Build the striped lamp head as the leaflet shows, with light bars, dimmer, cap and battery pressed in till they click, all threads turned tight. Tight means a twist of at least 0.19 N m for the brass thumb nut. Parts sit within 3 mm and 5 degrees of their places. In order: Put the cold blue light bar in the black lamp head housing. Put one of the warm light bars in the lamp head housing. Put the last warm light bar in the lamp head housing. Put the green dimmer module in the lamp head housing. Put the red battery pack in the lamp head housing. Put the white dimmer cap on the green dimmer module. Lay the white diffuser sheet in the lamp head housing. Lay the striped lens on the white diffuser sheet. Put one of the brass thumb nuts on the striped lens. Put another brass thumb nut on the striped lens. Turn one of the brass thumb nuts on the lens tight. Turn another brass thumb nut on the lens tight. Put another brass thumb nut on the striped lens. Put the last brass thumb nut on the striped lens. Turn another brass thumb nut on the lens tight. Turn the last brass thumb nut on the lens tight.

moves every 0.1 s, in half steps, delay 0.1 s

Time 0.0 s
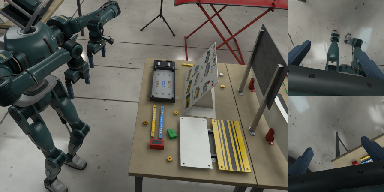C541 R431697482500600500542500591110e378658431 L441709557500600500458500409110e457662630

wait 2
L503500495497500499500
L505502488493502498500
L509504482489504499500
L513504475485504498500
L517504467480506496500
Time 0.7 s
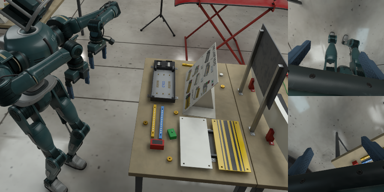C541 R431697482500600500542500591110e378658431 L442709554501600494456495410110e457663631

L520504462477506493500e497506509
L526502456474508491500e497506509
L531500451469510489500e496510514
L533496446467512487500
L537490444464514484500
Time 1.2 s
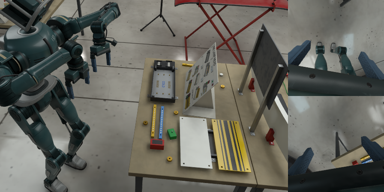C541 R431697482500600500542500591110e378658431 L449710542507595470448478417110e456666633

L542484441460516479500
L547478441458518473500e493516517
L547470443459520469500e493514517
L546462448458522465500e491518519
L546454452456522459500e490518520
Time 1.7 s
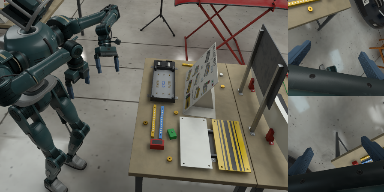C541 R431697482500600500542500591110e378658431 L460704527517575436429465439110e455671636

L543448457456524455500
L537442463458526448500
L527436473460526439500
L517430480459528431500
L502428487463532423500e487512519
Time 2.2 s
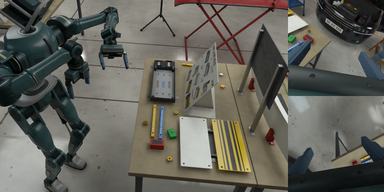C541 R431697482500600500542500591110e378658431 L470689517524534409405487470110e453676641

L485426492465534410500
L465424496468536397500
L444432501470536386500
L424446505471536375500
L411466509473536368500
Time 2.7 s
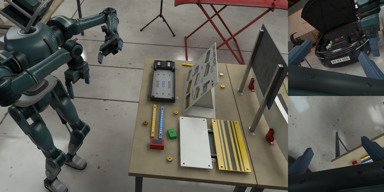C541 R431697482500600500542500591110e378658431 L461670515499490401427568494110e451679645

L406486513473536366500
L405508519473536366500
L411532524471538369500
L420550527472540370500e508496491
L437568532474544376500
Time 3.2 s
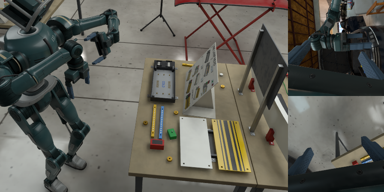C541 R431697482500600500542500591110e378658431 L436672521451495413536590475110e452681643

L455582537475548382500
L475592541479550387500
L495594544482552395500
L513592546488554403500
L528588548493554410500
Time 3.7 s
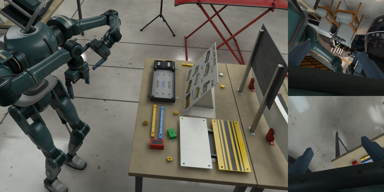C541 R431697482500600500542500591110e378658431 L429694532434542438573514433110e454681640

L540580548496554415500
L554572550501552424500
L562562550507550431500
L563550547510546438500e507498487
L564538545512544446500e506502492
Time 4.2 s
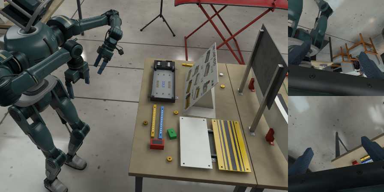C541 R431697482500600500542500591110e378658431 L442714545457583466526475407110e455679638

L564530543517540453500e507502489
L561520542517534459500e505500490
L554514538516530464500e503498495
L548508533516526470500e503496495
L540504527516522476500e505500490
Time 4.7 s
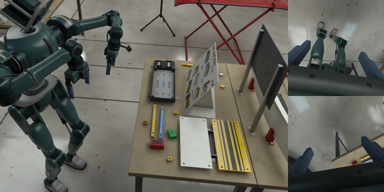C541 R431697482500600500542500591110e378658431 L459720556485598488484486402110e456680636

L535500525515518481500
L529500520512512484500
L521498514507508487500
L511498509504506492500
L506500505
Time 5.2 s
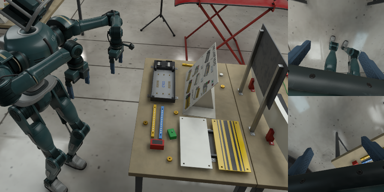C541 R431697482500600500542500591110e378658431 L467720561499600499470499405110e457679635

hold
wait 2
B501501500
B503504501
B505507501
B508511502
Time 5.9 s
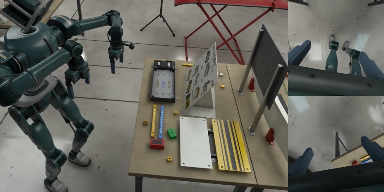C541 R432697483500600500542500591110e379658431 L468720562500600500470500405110e457679636

B511516503
B514520504
B517523504
B519525504
B521528505
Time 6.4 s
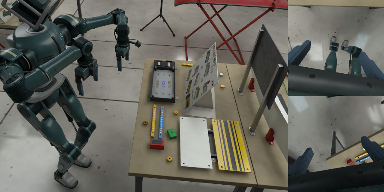C541 R442697489500600500541500591110e390658437 L477720569500600500471500404110e466679642

B523531506
B524534506
B525535506
B527537506
B528538507
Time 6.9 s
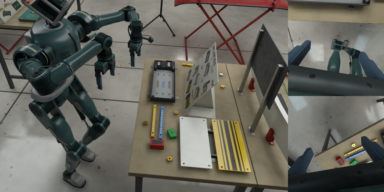C541 R462697501500600500539500592110e411658448 L495720582500600499473500404110e482679655

B528539507
B528539507
B528539507
B528538507
B527537507
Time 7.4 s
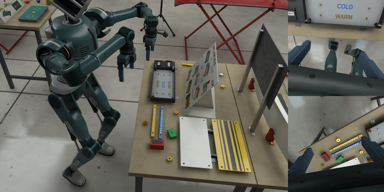C541 R486697517500600500536500593110e436658462 L517720598500600499475500403110e502679671

B526536506
B525534506
B523531506
B521529505
B519526504
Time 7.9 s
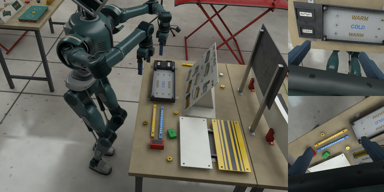C541 R507697532500600499534500594110e459658476 L536720614500600499478499403110e520679686

B517524504
B515520504
B512517503
B509513502
B507509502
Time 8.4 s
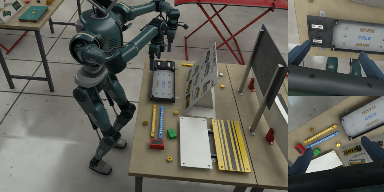C541 R521697541500600499533500594110e473658485 L549720624500600499479499402110e531679696

B504504501
hold
hold
hold
hold
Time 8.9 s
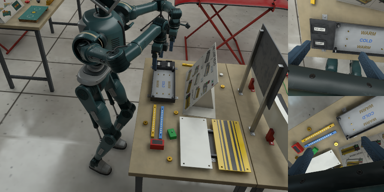C541 R523697543500600500532500595110e476658486 L551720625500600500479500402110e533679698

hold
hold
hold
R503522482500514500460 L514510506500464500460
R507546462500532500460 L529518512500426500460
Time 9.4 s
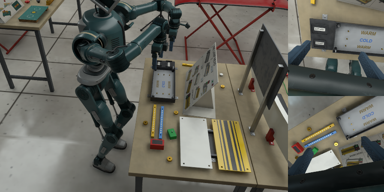C541 R523698543500600500533500594108e476658486 L551720626500600499482500402110e533679698

R510568440500548500460 L534522514500408500460
R515582428500556500460 L534522514500406500460
R515590422500562500460 L536524514501404502460
R515592420500566500463 L536524514499404503460
R514592418500566500500e468536477 L536524514500406500467e497502503
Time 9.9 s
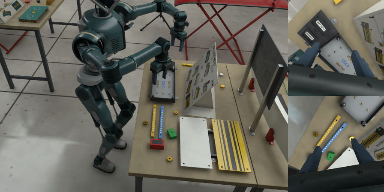C541 R526718525500600500574500567063e469668479 L560727629500600500563500422069e533682699

R514594418500564500500e471532482 L535524516500406500500e499498504
R515592420500564500500 L536524516500408500500e501504502
R515592420500566500500 L541526518500410500500
R515590426500562500500 L551534522500410500500
R511586436499556498500 L560540525500408500500
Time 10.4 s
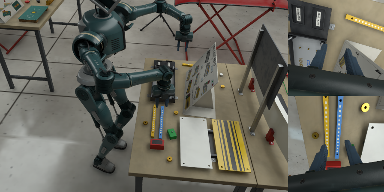C541 R530743503499600501599501512040e462678474 L571733634500600500600500497040e532683699

R507580456497536499500 L565544528500406500500
R505570477499514498500 L566544530500406500500
R503558495500502500500 L566546530500406500500
R500548500 L565546528500404500500
R500528500 L561546527500404500500
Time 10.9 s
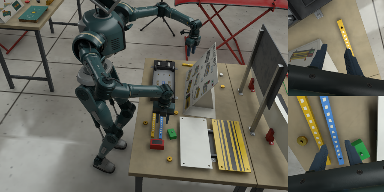C541 R532763495499600500600501490040e462686474 L588746641499600500566500575040e535688695

R500510500 L555550522499410498500
L538556515499442498500
L522560510500476500500
L509558503
L504548501
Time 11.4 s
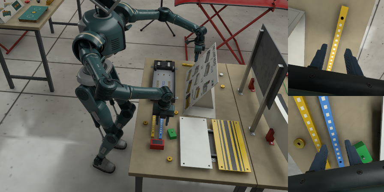C541 R532765495500600500600500490040e463688475 L599760646499600500517500599040e538694688

L500526500
L500508500
hold
hold
R501506516 L514506498
R502512533 L530512495501500497500
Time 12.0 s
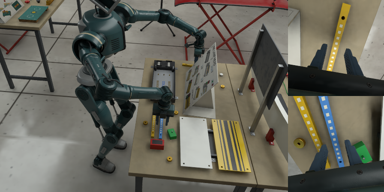C541 R532765495500600500600500491040e463688475 L599765646499600500518500598040e538696687

R502518541 L537520491
R500520540 L535522491
R500524527e511504507 L523524495
R500524513e508506506 L512522498499502498500
R501516502e508502504 L503516501
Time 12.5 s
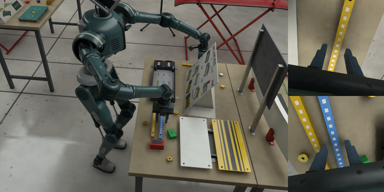C541 R532770504500600500600500491040e466690477 L607770644500600500518500598040e541699677

Re500502500 L500506500
R500498500499500498500
R498500501499500498460 L500498500500500500460
hold
hold
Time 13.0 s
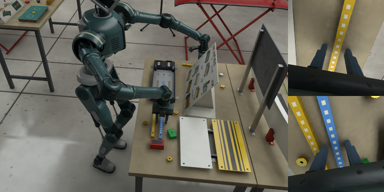C541 R532772505501600500600499490040e467690477 L607772644501600500519500598039e541699676

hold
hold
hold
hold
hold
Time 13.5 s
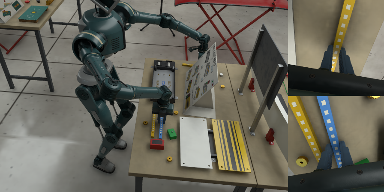C541 R532772505501600500600499490016e467690477 L607772644501600500519500598015e541699676

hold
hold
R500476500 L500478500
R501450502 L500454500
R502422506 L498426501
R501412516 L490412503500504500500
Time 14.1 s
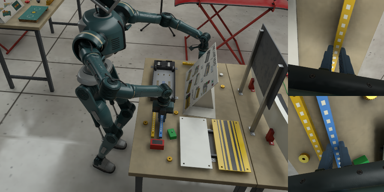C541 R532767505501600500600499491015e466688476 L607768644501600500519500598015e541697678

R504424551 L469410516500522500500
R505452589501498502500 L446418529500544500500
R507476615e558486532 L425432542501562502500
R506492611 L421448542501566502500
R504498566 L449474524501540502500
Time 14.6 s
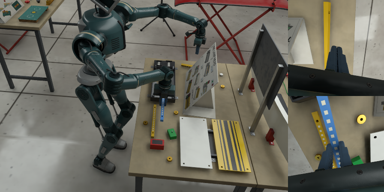C541 R533751522500600500600500491015e472682479 L597746650501600500546499589000e535688694

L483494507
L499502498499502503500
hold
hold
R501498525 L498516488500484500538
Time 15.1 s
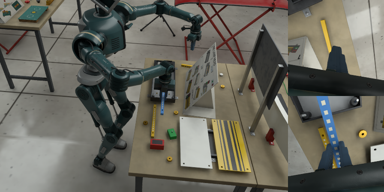C541 R534750530500600500600500491015e477681482 L591742653501600500561500579000e531686700

R502500552 L498532473500464500500
R504500580 L497552463501448502500
R506498599 L495564464501442502500
R506498611 L495568472500462500500
R505498616 L499564484500486500500
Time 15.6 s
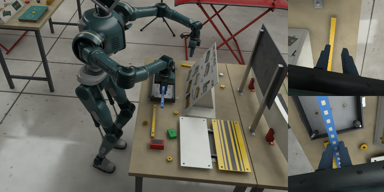C541 R535750546500600500600500491015e486682490 L590752646500600500531500595031e534690696

R506498618 L500556494
R505498616 L500544500
R505498608 L501524502
R505500597 L500508500
R502510566
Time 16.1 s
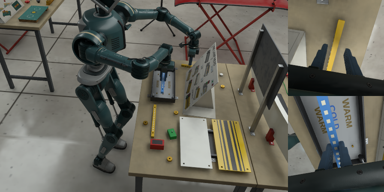C541 R536750577500600500600500491015e501684511 L590765644500600500525500597038e534695693

R501518535
R502514512
R501504504
R500500500
hold
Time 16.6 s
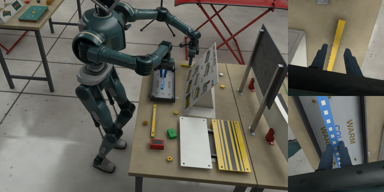C541 R537753587500600500600500491015e504686519 L590765644500600500525500597038e534695693

R502504499
R506522498
R510544497502498499500
R510554497
R508554500503498501500
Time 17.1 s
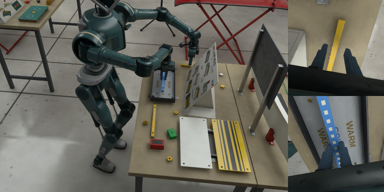C541 R538759586500600501600500492015e504688520 L590765644500600500525500597038e534695693

R504544501
R502534499
R500526500
R500530500
R500532500
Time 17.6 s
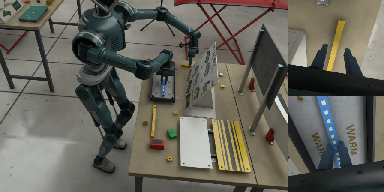C541 R539767586500600501600500493015e504694521 L589765644500600500525500597038e534695693

hold
hold
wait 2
R499512496 L506516498
R497498497 L508530498
R497494497 L504534499
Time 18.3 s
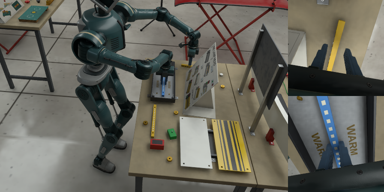C541 R539767586500600501600500493015e504694521 L589766644500600500525500597038e535696693

R497494497502500499500 L499524498
L500514500
hold
hold
R497494497502500499510 L497498499500500500462
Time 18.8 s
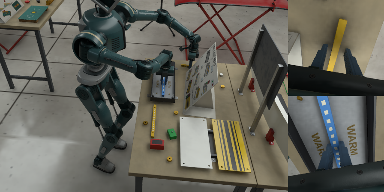C541 R539767586500600501600500493015e504694521 L590772644500600500525500597038e535698691

hold
hold
hold
hold
hold
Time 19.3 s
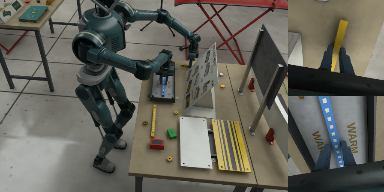C541 R538766586501600502600500493025e504693520 L590772644500600500525500597014e535698691

R500498500
R500484500
R500466500
R502446499
R499438498
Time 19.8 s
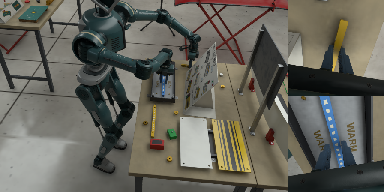C541 R538762586501600502600499493025e504691519 L590772644500600500525500597013e535698691

R500444500
R500458500 L500502500
R500478500
R500494500
hold
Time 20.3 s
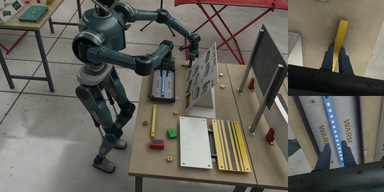C541 R538750586501600502600499493025e504685518 L590772644500600500525500597013e535698691

hold
L500480500
L498454501
L494424502
L482410503
L458416505496502501500
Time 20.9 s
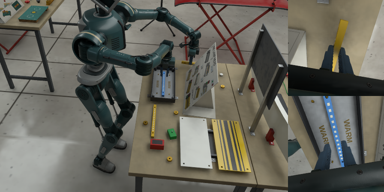C541 R538750586500600502600500493025e504685518 L589763644500600500525500597013e534695694

L431430507492504502500
L411444511492506502500
R500496500499498498515 L403452512492506502500
R500482494500488492500 L402460508493506504500
R500466487498478482500 L404462501491506505500
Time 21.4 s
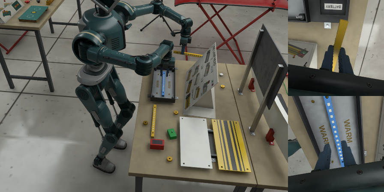C541 R538750586501600502600499493028e504685518 L571745646500600495528505596013e524688708

R499456484501472477500 L414470487489508506500
R499454484502470474500 L428480472483512507500
R501454483502470474500 L445488459474520512500
R500454485503470476500 L455494451467526515500e488496510
R500454485505468477500 L461498443464530518500
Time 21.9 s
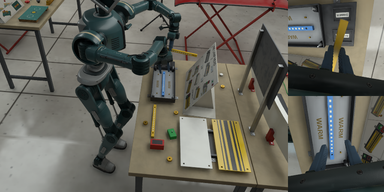C541 R538739582521598505596479518040e500678509 L550737642492598482537520591013e515686716

R498454486507468477500 L465500436462530520500
R498458488509470476500 L470502430463530522500
R501464491510472478500 L470504430465528523500
R505476496509474481500 L470504430468528525500
R508492500506480486500 L470502430469530527500
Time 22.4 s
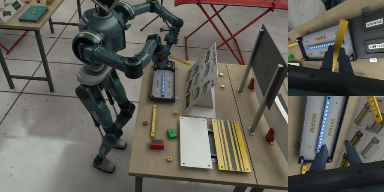C541 R538727579538590520580457541040e491674496 L540738625465583457551556565013e520689712

R512510505504490492500 L470502432469530529500
R515524508 L471502434472528530500e543536443
R516530510 L473502439477526528500
R513528508 L477500448481522525500
R508516504 L486500469488514514500
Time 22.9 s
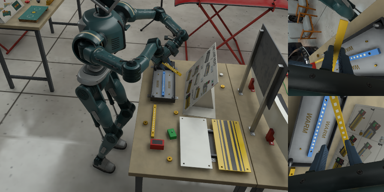C541 R541730580542587527573451547040e490678495 L532738607433557452546582534013e531699698

L495500491495504506500
L498500501
hold
R499500503
R492506515
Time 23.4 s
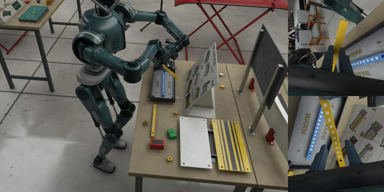C541 R542732581542587527573450547040e491679496 L530738603427549453541587527013e533702693

R487512531
R483516541497500499500
R484520543
R493522532
R503522518
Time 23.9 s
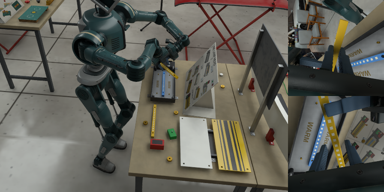C541 R539735588542587526573451548040e496681502 L530738603427549453541587527013e533702693

R504514507
hold
hold
R500500500500500500460
hold
hold
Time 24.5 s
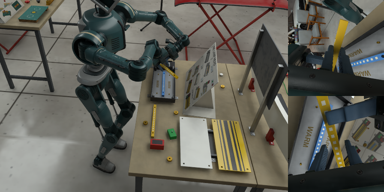C541 R539738591542587526573451547040e497683504 L530738603427549453541587527013e533702693

hold
hold
hold
hold
hold
L500500500500500500521
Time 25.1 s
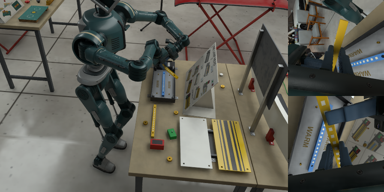C541 R539738591542587526573450547015e497683504 L530738603427549453541587527013e533702693

hold
hold
hold
hold
hold
L508494506
